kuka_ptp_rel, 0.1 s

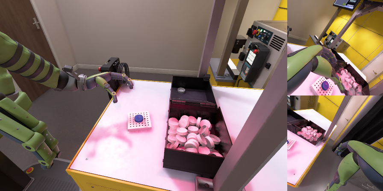R joints -61 20 -39 116 -43 28 55, 568 -74 278, 0 0 -100, 100 0 0, 118, tips 15 -28 141, 23 110 144, 6 110 144. L joints -51 69 -63 142 17 -71 110, 620 262 159, 89 -33 -31, -38 -91 -13, 80, tips 15 7 144, 23 -88 144, 6 -88 144. Torso joints 516. Camera 803 -155 468, -19 78 -59, 98 21 -4

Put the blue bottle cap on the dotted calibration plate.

END
